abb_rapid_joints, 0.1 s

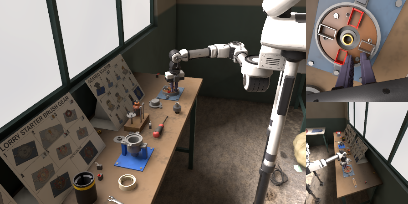R joints 71 95 -91 106 -89 87 85, 715 -163 41, 5 -5 -100, -77 -64 0, 14. Torso joints 563. Base. Camera 187 1330 793, 36 -81 -47, -92 -40 -3
MoveAbsJ [71.2,95.2,-91.0,106.2,-89.3,87.1,85.4], vmax, fine, tool0;
g_MoveTo 13.5;
Set_torso [563.2];
Set_base [0.0,0.0,0.0];

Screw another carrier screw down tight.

MoveAbsJ [74.2,97.3,-92.3,115.5,-100.4,81.7,81.2], vmax, fine, tool0;
g_MoveTo 13.6;
